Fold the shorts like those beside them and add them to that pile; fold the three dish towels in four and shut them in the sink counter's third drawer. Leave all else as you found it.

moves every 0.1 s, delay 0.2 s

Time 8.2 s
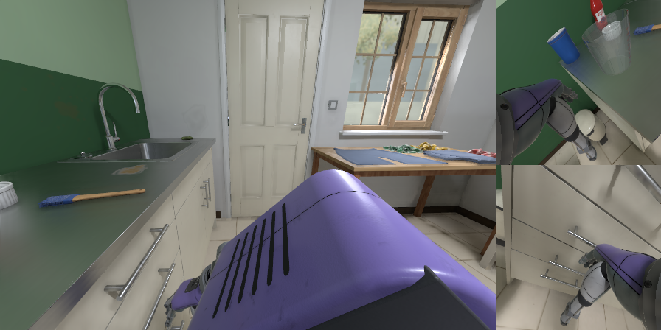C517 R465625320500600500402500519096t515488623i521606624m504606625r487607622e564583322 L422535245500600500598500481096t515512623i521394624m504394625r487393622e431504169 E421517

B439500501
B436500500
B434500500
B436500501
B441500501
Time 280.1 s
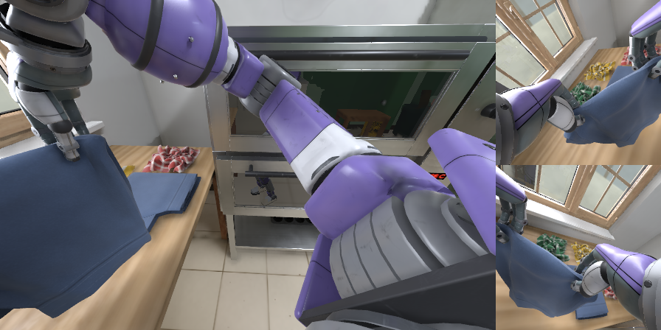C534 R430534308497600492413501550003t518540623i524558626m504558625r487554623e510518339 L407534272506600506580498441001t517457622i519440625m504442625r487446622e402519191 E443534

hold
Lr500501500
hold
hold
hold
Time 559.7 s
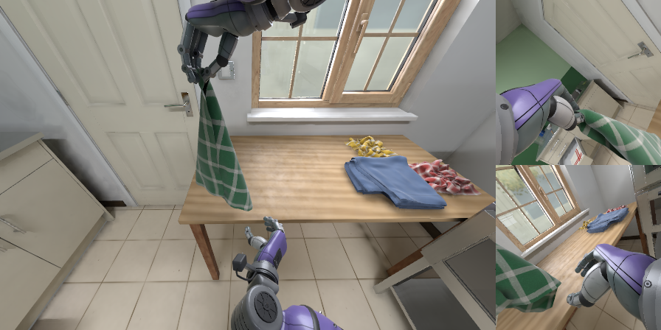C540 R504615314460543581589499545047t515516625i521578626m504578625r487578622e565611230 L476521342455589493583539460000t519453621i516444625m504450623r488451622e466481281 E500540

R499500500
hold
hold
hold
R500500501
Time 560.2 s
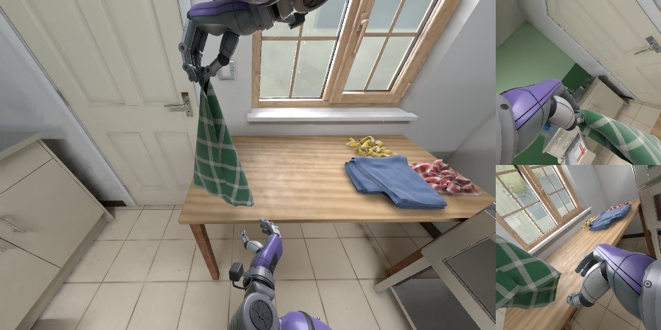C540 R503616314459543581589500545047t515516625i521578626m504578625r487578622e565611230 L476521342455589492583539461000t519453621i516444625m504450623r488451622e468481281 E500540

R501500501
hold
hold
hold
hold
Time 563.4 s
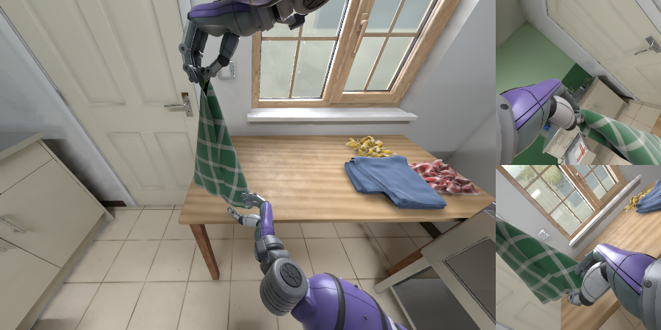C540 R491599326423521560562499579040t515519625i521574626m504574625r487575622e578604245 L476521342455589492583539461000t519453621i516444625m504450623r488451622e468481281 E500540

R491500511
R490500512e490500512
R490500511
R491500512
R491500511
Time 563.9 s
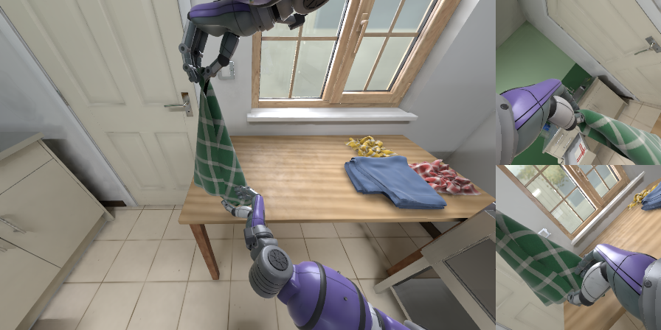C540 R486599332423521560562499579040t515519625i521574626m504574625r487575622e572605250 L476521342455589493583539461000t519453621i516444625m504450623r488451622e468481281 E500540

hold
R498500502
hold
hold
hold
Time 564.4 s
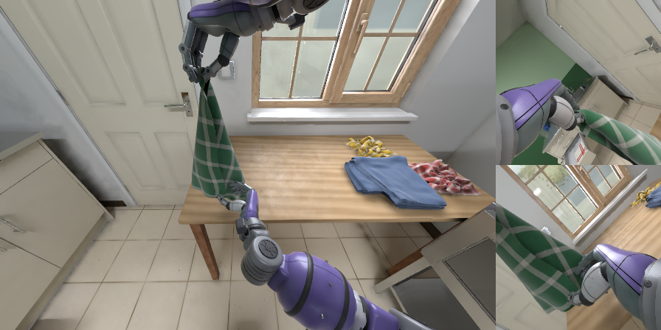C540 R484599335423521560562499579040t515519625i521574626m504574625r487575622e569605253 L476521342455589492583539461000t519453621i516444625m504450623r488451622e468481281 E500540

hold
R500500499
hold
hold
hold
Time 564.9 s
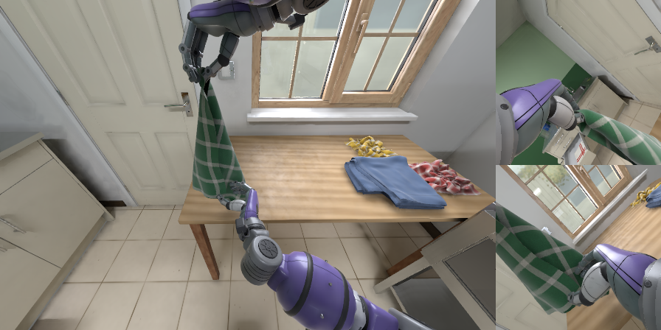C540 R483599335423521560562499579040t515519625i521574626m504574625r487575622e569605252 L476521342455589492583539461000t519453621i516444625m504450623r488451622e468481281 E500540

hold
hold
hold
hold
hold
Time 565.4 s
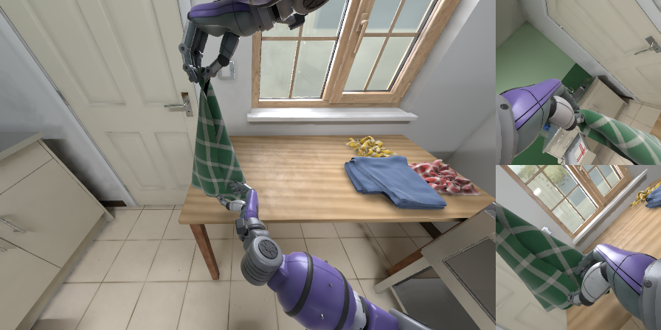C540 R484599335423521560562499579040t515519625i521574626m504574625r487575622e569605252 L476521342455589492583539461000t519453621i516444625m504450623r488451622e468481281 E500540

hold
hold
hold
hold
hold
hold
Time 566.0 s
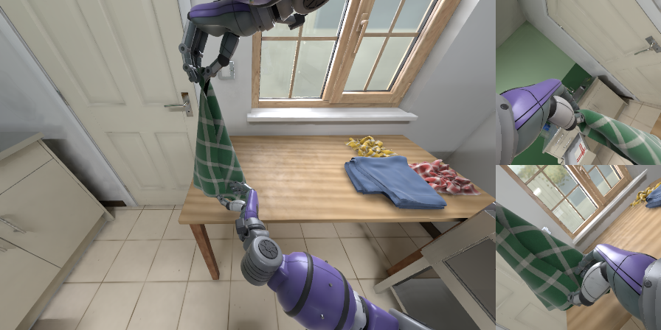C540 R484599335423521560562499579040t515519625i521574626m504574625r487575622e569605252 L476521342455589492583539461000t519453621i516444625m504450623r488451622e468481281 E500540

hold
hold
hold
hold
hold
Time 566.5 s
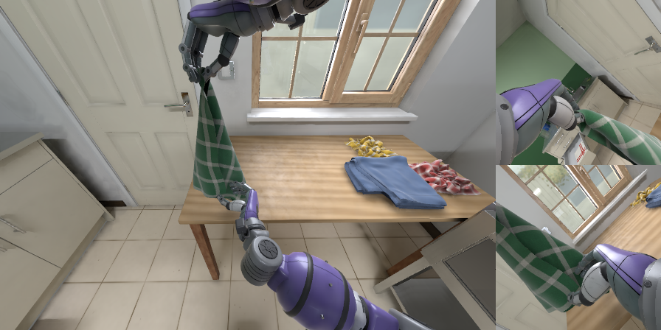C540 R484599335423521560562499579040t515519625i521574626m504574625r487575622e569605252 L476521342455589492583539461000t519453621i516444625m504450623r488451622e468481281 E500540

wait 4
R498500501500498500500
R496501502500496500500
R496501503500495500500
R496501503500495500500
R496500502500495500500
R496501502500496500500
R495501502500496500500
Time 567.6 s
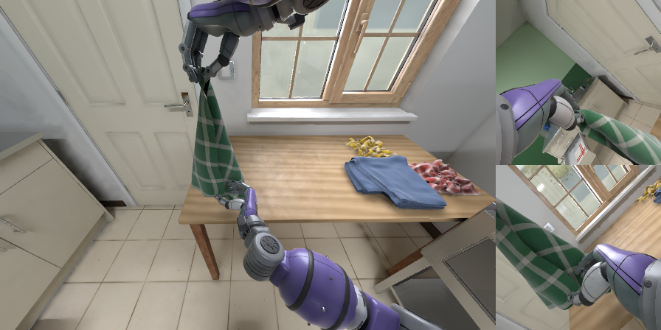C540 R481599336419521555556499583040t515519625i521574626m504574625r487575622e571604255 L476521342455589492583539461000t519453621i516444625m504450623r488451622e468481281 E500540

R494500501500495500500
R494500500500495500500
R495500500500495500500e504495508
R495500501500495500500
R495500501500496500500
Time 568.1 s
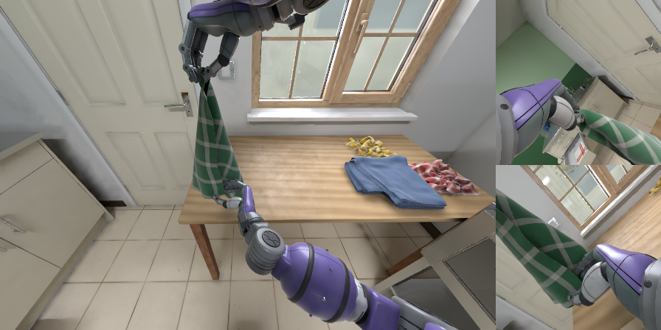C540 R478599336415521548549499587040t515519625i521574626m504574625r487575622e572602258 L476521342455589492583539461000t519453621i516444625m504450623r488451622e468481281 E500540

R496500500500497500500
hold
hold
hold
hold
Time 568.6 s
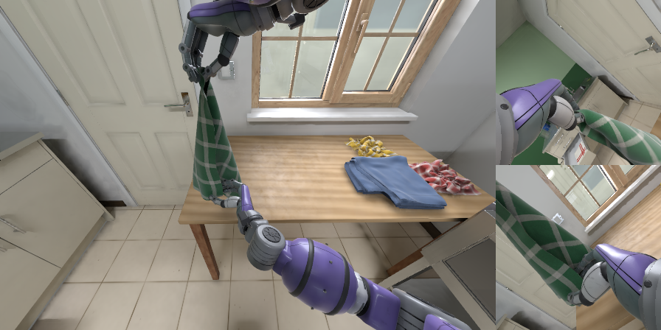C540 R476599336412521543544499590040t515519625i521574626m504574625r487575622e573601259 L476521342455589492583539461000t519453621i516444625m504450623r488451622e468481281 E500540

hold
hold
hold
hold
hold
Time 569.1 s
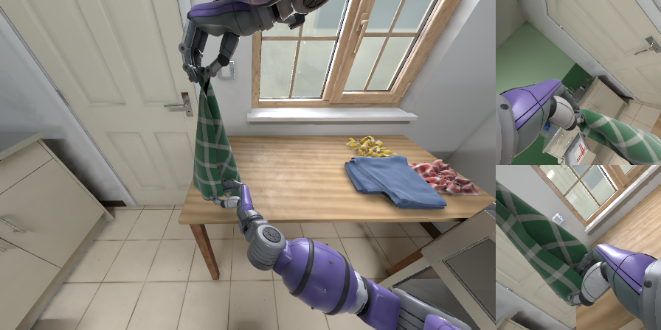C540 R476599336412521543544499590040t515519625i521574626m504574625r487575622e573601259 L476521342455589492583539461000t519453621i516444625m504450623r488451622e468481281 E500540

hold
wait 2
Rt500503500i500496500m500498500r500497500
Rt500506500i500494500m500495500r500494500
Rm500495500
Rt500502500m500499500r500495500
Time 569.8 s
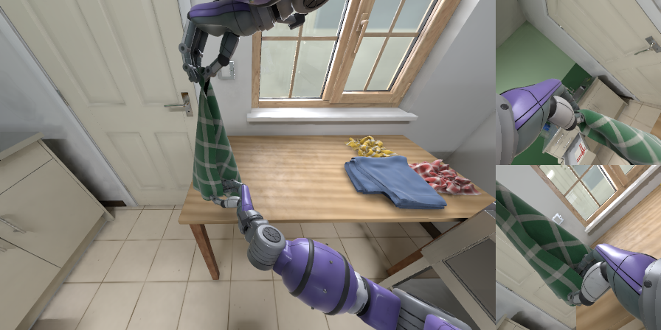C540 R476599336412521543544499590033t515523625i521569626m504571625r487571622e573601259 L476521342455589492583539461000t519453621i516444625m504450623r488451622e468481281 E500540

Rt501511497i500492498m500497499r500493500
Rt501520494i499487496m500494498
Rt502523493i499487496m500493498
R501500499t502520492i499488496m500493498r500497500
Rt501514495i500492498m500494499r500497500
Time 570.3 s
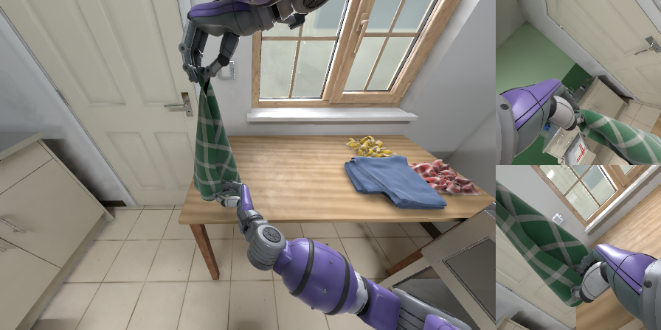C540 R476599336412521543544499590004t516541620i520557622m504565624r487563622e573601259 L476521342455589492583539461000t519453621i516444625m504450623r488451622e468481281 E500540

Ri500491497m500495499r500497500
Rt502513495i500489497r500497500
R500500499t502514494i499487496m500496499r500496500
Rm500495499
Rt502515493i499486495r500496499
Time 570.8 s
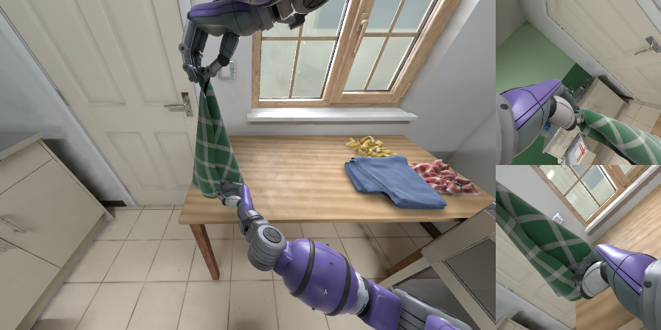C540 R477599336412521543544499590000t516545620i521557624m504558623r487559622e573601259 L476521342455589492583539461000t519453621i516444625m504450623r488451622e468481281 E500540

Rt502516493i500485495m500495499
Ri500485494r500497500
Rt502517492i499484494m500496499
Rm500495499r500498500
R500500500t503516492r500498500
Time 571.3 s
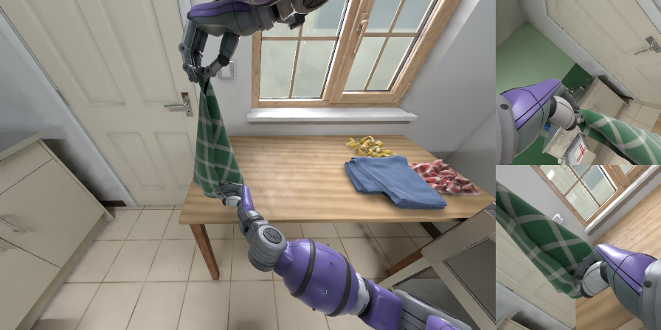C540 R477599336412521543544499590000t516547620i522555625m504555623r487554622e573601259 L476521342455589492583539461000t519453621i516444625m504450623r488451622e468481281 E500540

Rt503517492i498484493
Rm501495498r500498500
Ri499483493
Rt504517492
Rr500499500
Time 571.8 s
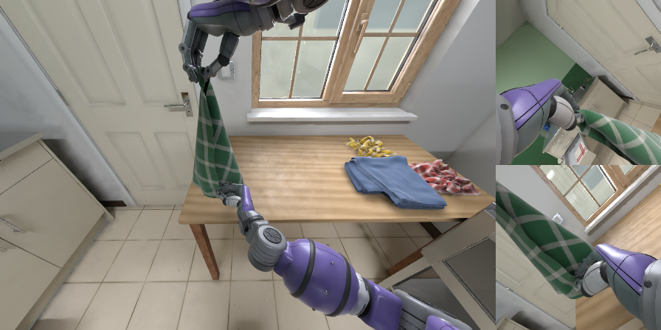C540 R477599336412521543544499590000t515547620i522554625m504555624r487551622e573601259 L476521342455589492583539461000t519453621i516444625m504450623r488451622e468481281 E500540

Rt503517492i494486494m500494498
Rm500494497
Rm500494497r500499500
Rt504516492i496484493m501494497
Rr500499500
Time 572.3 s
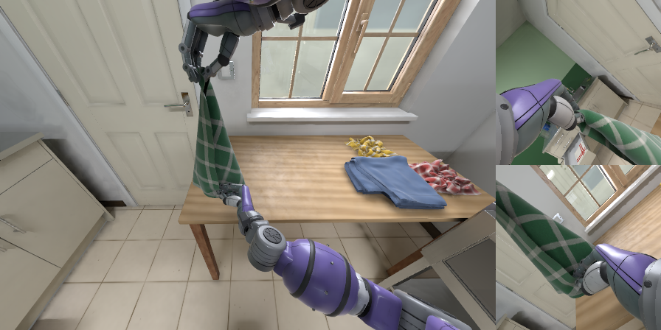C540 R477599336412521543544499590000t513550620i522553625m504554624r487550622e573601259 L476521342455589492583539461000t519453621i516444625m504450623r488451622e468481281 E500540

Ri499483492
hold
Ri502482492m501490496
hold
hold
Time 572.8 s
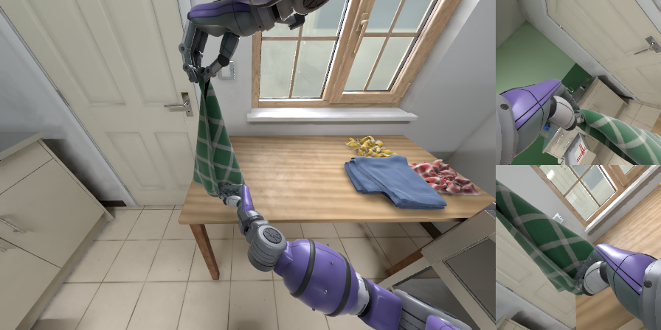C540 R477599336412520543544499590000t509550619i518553625m504557626r487549622e573601259 L476521342455589492583539461000t519453621i516444625m504450623r488451622e468481281 E500540

hold
hold
hold
hold
hold
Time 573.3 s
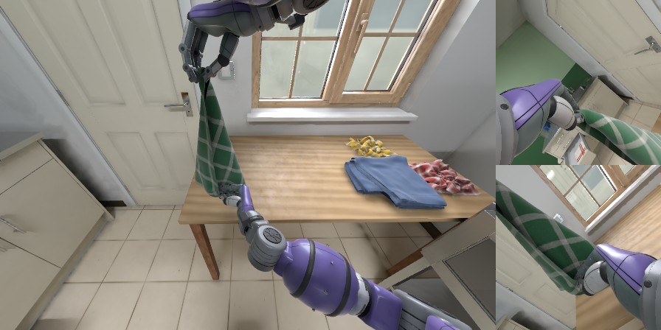C540 R477599336412520543544499590000t509550620i518553625m504557626r487549622e573601259 L476521342455589492583539461000t519453621i516444625m504450623r488451622e468481281 E500540

hold
hold
hold
hold
hold
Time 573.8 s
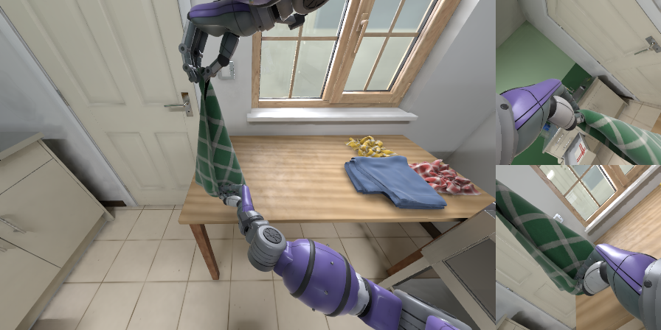C540 R477599336412520543544499590000t509550620i518553625m504557626r487549622e573601259 L476521342455589492583539461000t519453621i516444625m504450623r488451622e468481281 E500540

hold
hold
hold
hold
hold
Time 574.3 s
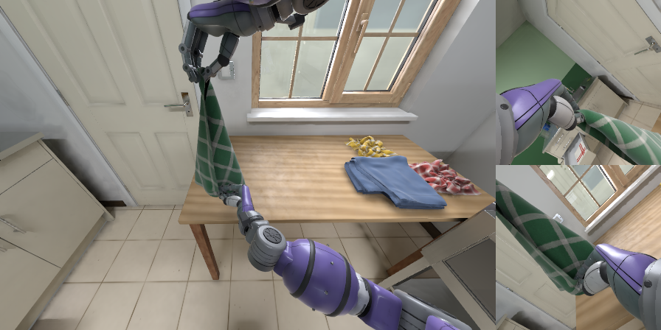C540 R477599336412520543544499590000t509550620i518553625m504557626r487549622e573601259 L476521342455589492583539461000t519453621i516444625m504450623r488451622e468481281 E500540

hold
hold
hold
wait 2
R509498496499498496500 L496502497501502500500
R518496493499497492500 L493504494501504499500
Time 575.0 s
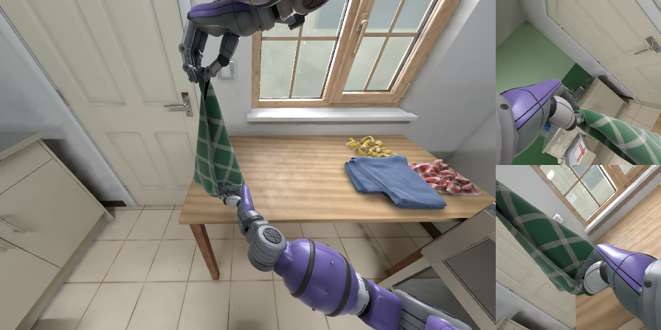C540 R477599336412520543544499590000t509550620i518553625m504557626r487549622e573601259 L476521342455589492583539461000t519453621i516444625m504450623r488451622e468481281 E500540

R522494491500496490500 L491504491502504499500e480491496
R522495491500495490500 L491504491502504499500e479493497
R521495491500495490500r500499500 L491504492501504499500
R521495491500495490500e529476504 L492505492501504499500
R522495491499495490500e528474503 L492505491501504499500
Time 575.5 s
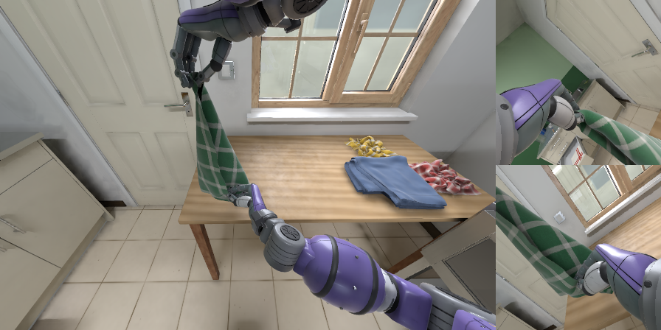C540 R486598331414534537538493592000t509550620i518552625m504557626r487549622e587592260 L473523338455589498581539457000t519453621i516444625m504450623r488451622e458477279 E500540

R522494491499495491500e526474502 L491505491501504499500e479496497
R521495491500496491500e525475500 L491505491501504499500e477499500
R521495492500496490500e523475499 L491505492502504499500e478500499
R521494492500495490500 L491504492502504499500
R522495492499495490500t510517492m501489495 L491505492501505499500
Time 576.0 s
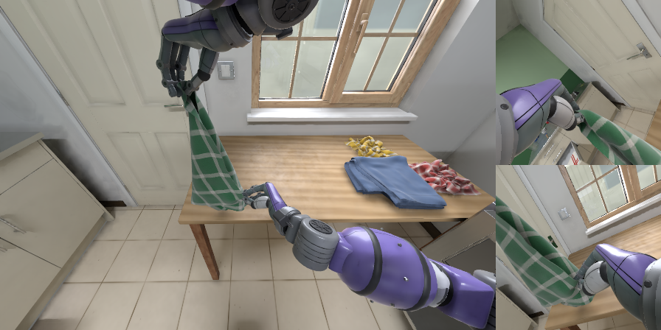C540 R499595326419550530528488595000t508550620i518551625m504557626r487548622e601579261 L468526334457590504578539451000t519453621i516443625m504450623r488451622e448475277 E500540

R520492495500497490500 L493507493501505498500
R518490500500498490500 L494509494502505497500
R517489503500499490500 L494511495502505497500
R516489503500499490500 L495511496502505497500
R516489502501499490500 L495511496502505497500
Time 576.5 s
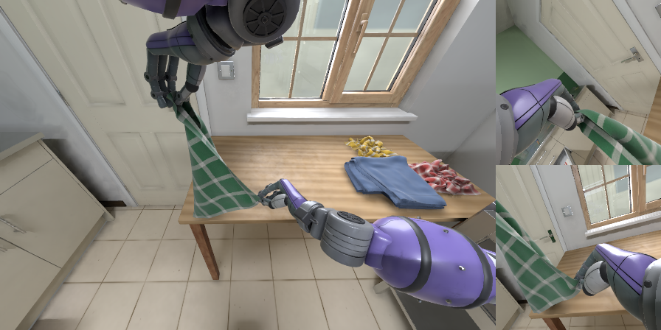C540 R509592324426563526520484597000t507550620i518548624m504558627r487548622e610567260 L464530331461591511575538446000t519453621i516443625m504450623r488451622e439474275 E500540

R517488502501499490500 L495511495502506497500
R517488503500499490500 L495511495502506497500
R516488503500499490500 L495511495502506496500e482506500
R516488503501499490500 L495511495502505496500e480510503
R516489502501499490500 L495512496502505497500e481510503
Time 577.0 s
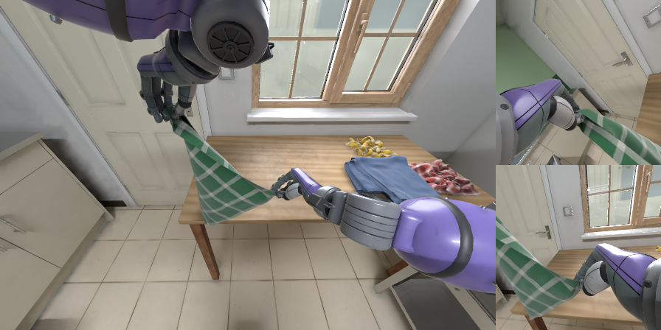C540 R518586325439575525515480597000t506549620i518547623m504558627r487548622e614557260 L462536329467593518571537440000t519453621i516443625m504450623r488451622e431476274 E500540

R517489502500499490500 L495512496502506497500
R516488502500499490500 L495511495502506497500
R514487502501499491500 L497513495501505497500e484511503
R512486501502499492500 L500515497501505497500e485516509
R511486501501499493500 L501515498502505497500e487515508
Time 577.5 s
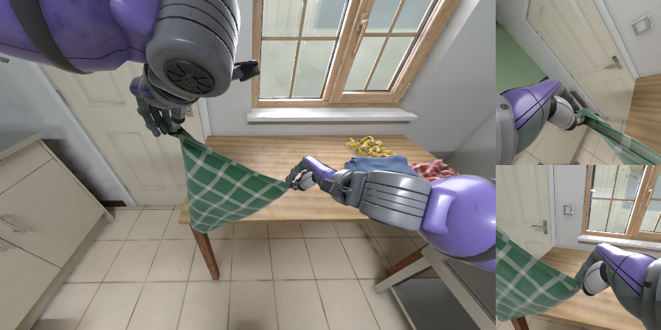C540 R527580326452584525510477597000t506549620i518547623m504558627r487548622e617550259 L460543326475594525567535434000t519453621i516443625m504450623r488451622e422480275 E500540

R510485501501499493500 L501515498502505496500e490510504
R510485500501499493500 L502516498502505496500
R510484500501499493500 L502516498502505497500
R510486500501499493500 L501516497501505497500
R510485501502499493500 L502516497501506497500
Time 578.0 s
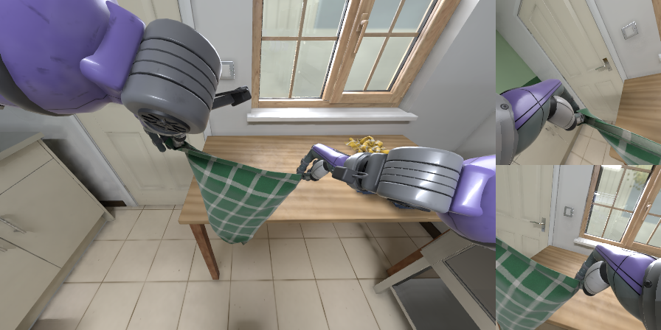C540 R533573327463589526505473596000t506550620i518547623m504558627r487548622e618545258 L461551325484594530562533429000t519453621i516443626m504450623r488451622e417486278 E500540

R510484500502499493500 L502516497502506497500
R510485500501499493500 L501516498502505496500e490515505
R510485500501499493500 L501515498502505496500e487519506
R509486501501499493500 L501514498501505497500e489517505
R507491501 L500509499
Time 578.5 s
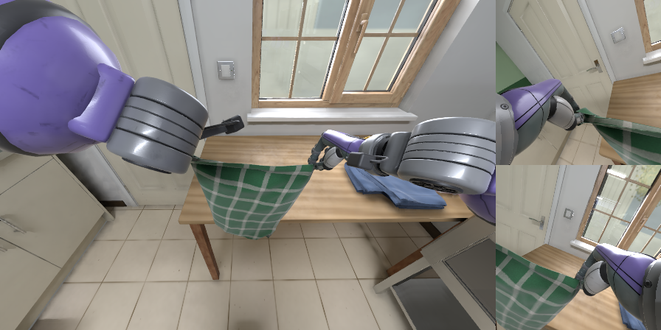C540 R538565327474592528499471596000t506550619i518546623m504558627r487548622e619540257 L463559324493594534557532424000t519453621i516443626m504450623r488451622e412493280 E500540

hold
hold
hold
hold
hold
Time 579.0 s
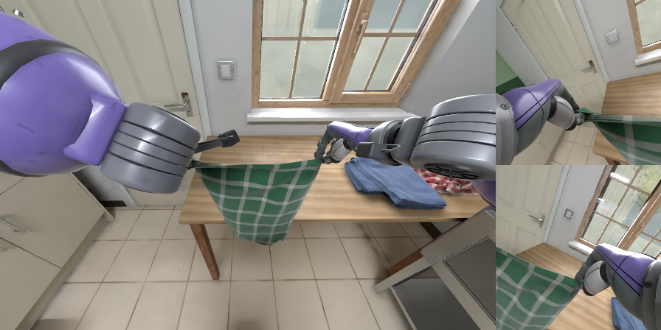C540 R540562327479593529497470595000t506550619i518546623m504558627r487548622e619539257 L463562324496594535555531422000t519453621i516443626m504450623r488451622e411495281 E500540

hold
hold
hold
hold
hold
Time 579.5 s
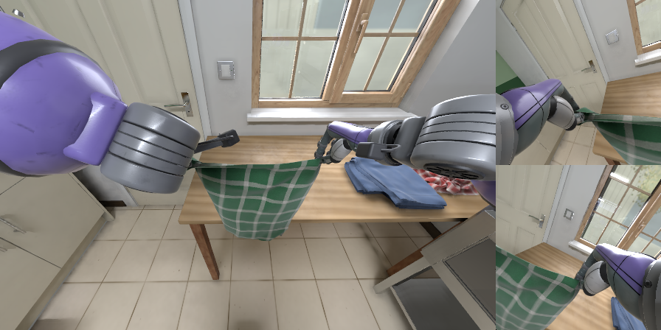C540 R540562327479593529497470595000t506550619i518546623m504558627r487548622e619539257 L463562324496594534555531422000t519453621i516443626m504450623r488451622e411495281 E500540

hold
hold
hold
hold
hold
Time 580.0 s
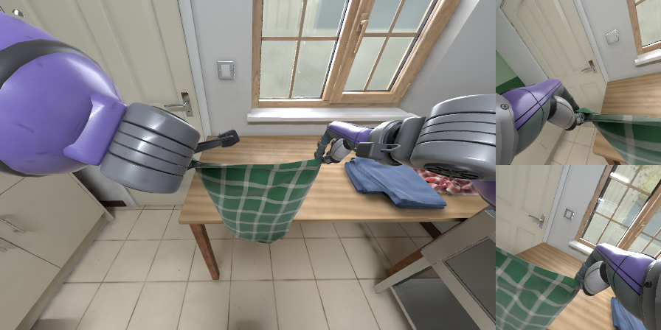C540 R540562327479593529497470595000t506550619i518546623m504558627r487548622e619539257 L463562324496594534555531422000t519453621i516443626m504450623r488451622e411495281 E500540

hold
hold
hold
hold
hold
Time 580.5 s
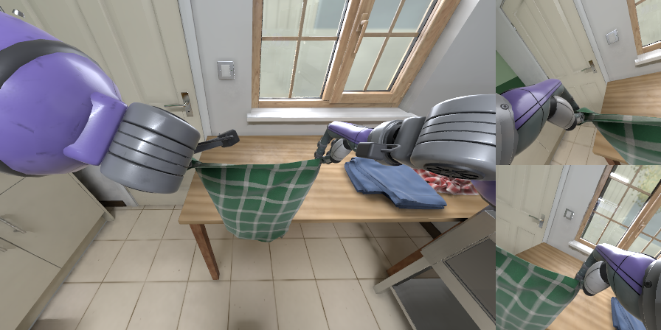C540 R540562327479593529497470595000t506550619i518546623m504558627r487548622e619539257 L463562324496594534555531422000t519453621i516443626m504450623r488451622e411495281 E500540

hold
hold
R502505500 L498505500499496501500
R501509500500500499500 L498509500497492501500
R502511500499500499500e501499498 L499511501495489500500
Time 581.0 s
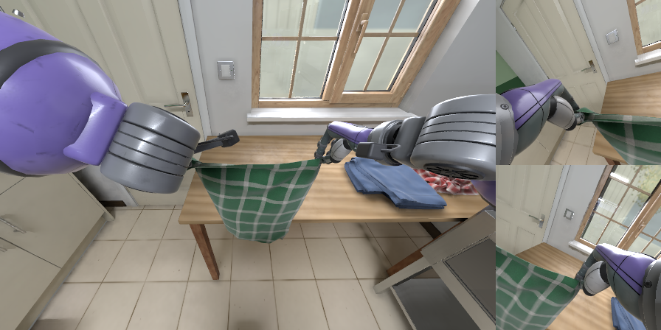C540 R540562327479593529497470595000t506550619i518546623m504558627r487548622e619540257 L463563324496594534555531422000t519453621i516443626m504450623r488451622e412496282 E500540

R502512500 L499511502495489500500
R501511500 L498510501495489501500
R501512500499500500500 L498511501495489501500
R501511500 L498511501495489501500
R501512500 L499511501494489501500
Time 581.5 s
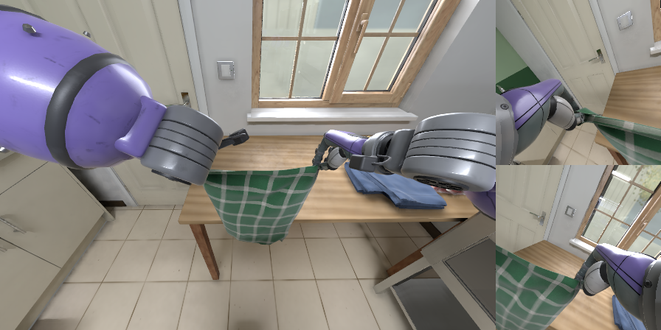C540 R540567326479594528497471596000t506550619i518546623m504558627r487548622e619540256 L463568324491596526568525431000t519453621i516443625m504450623r488451622e418498288 E500540

R501511500499501499500 L499510501494489501500
R501511500 L498511501495490501500
R501512500 L498511501495490500500
R501512500 L498511501495489500500
R501512500499500500500 L499511501495489501500e512505507
